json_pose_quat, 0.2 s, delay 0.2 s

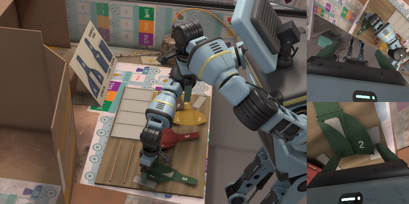R 518 -28 793, 1 2 -100, 57 82 2, 106. L 433 68 1326, 0 0 -100, 0 -100 0, 110. Base. Camera 735 1190 2251, -14 -75 -65, -99 16 3
{"right": {"position": [0.518, -0.028, 0.793], "rotation": [0.000, 0.299, 0.954, 0.011], "gripper": 0.106}, "left": {"position": [0.433, 0.068, 1.326], "rotation": [0.000, 1.000, 0.001, 0.001], "gripper": 0.110}, "base": [0.000, 0.000, 0.000]}

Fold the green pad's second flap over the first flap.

{"right": {"position": [0.517, -0.031, 0.784], "rotation": [0.003, 0.300, 0.954, 0.010], "gripper": 0.090}, "left": {"position": [0.433, 0.069, 1.325]}}
